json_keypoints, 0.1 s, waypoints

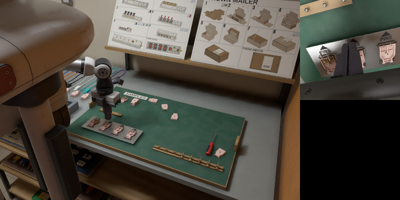R 595 65 860, 0 -1 -100, 0 -100 1, 0. Base. Camera -130 -481 1505, 76 37 -54, 43 -90 0
{"arm": {"points": [595.7, 65.4, 979.7, 595.2, 74.9, 859.6, 595.1, 54.5, 859.7]}, "base": [0.0, 0.0, 0.000]}

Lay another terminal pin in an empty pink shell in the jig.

{"arm": {"points": [595.5, 64.5, 978.7, 595.1, 74.6, 858.7, 595.2, 54.6, 858.7]}, "base": [-0.5, 0.4, 0.000]}
